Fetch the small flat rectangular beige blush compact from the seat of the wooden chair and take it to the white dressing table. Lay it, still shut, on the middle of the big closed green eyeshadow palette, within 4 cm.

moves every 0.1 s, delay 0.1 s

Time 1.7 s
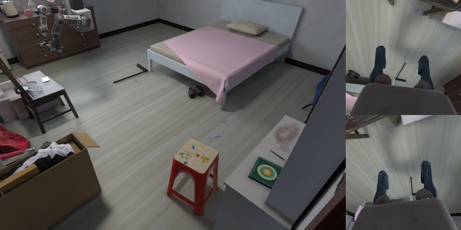C539 R138768875500600500428500569072e147655894 L189764828500600500428500569072e222658821

hold
B503501504
B509502515
B518504530
B527507544
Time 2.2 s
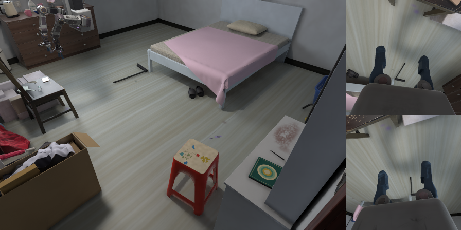C539 R137768868500600500425500566072e145655886 L191764823500600500425500566072e224658817

B534510555
B539511563
B542512569
B543513571
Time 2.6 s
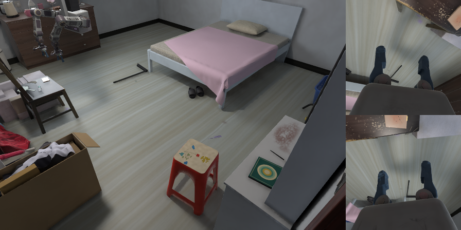C539 R139768833500600500414500551072e143655854 L200764800500600500414500551072e233658800

B542513570
B539511565
B535509557
B528508547
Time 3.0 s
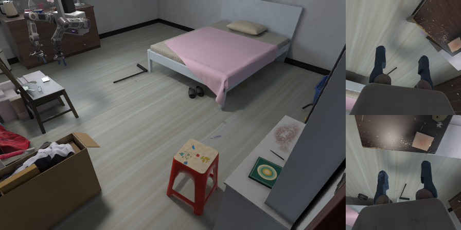C539 R148767798500600500405500533072e148655820 L214764778500600500405500533072e247658785

B520506534
B512503519
hold
hold
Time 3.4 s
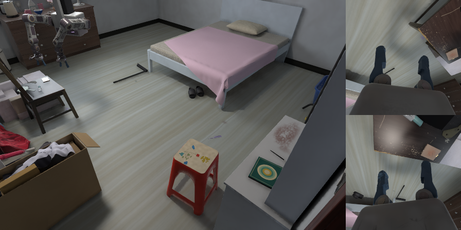C539 R153767787500600500403500526072e151655808 L220764771500600500403500526072e252658781

hold
hold
hold
hold
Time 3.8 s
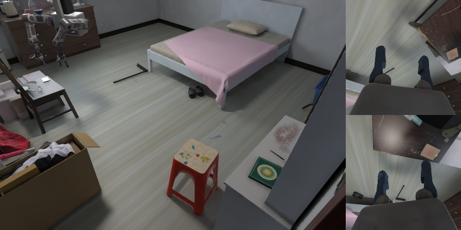C539 R152768788500600500403500526072e151655809 L220764772500600500403500526072e252658781

hold
hold
R495505506498497500500
R488510514497492499500
R479519525494486499500
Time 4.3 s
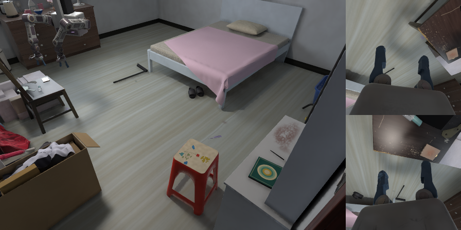C539 R152768788500600499403500524072e150655809 L220764772500600500403500526072e252658781

R472527533492481498500
R466535540490477498500
R463540544489475498500
R463545545488474498500
